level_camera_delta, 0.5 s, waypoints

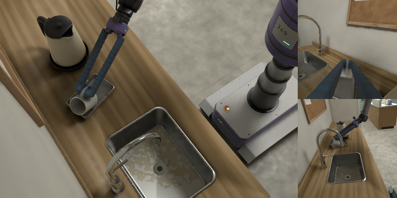R -299 1262 672, -47 38 -80, -87 -5 48, 13. Camera 1383, -3 90 44, 100 3 0

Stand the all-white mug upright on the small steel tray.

R524513548498500498487
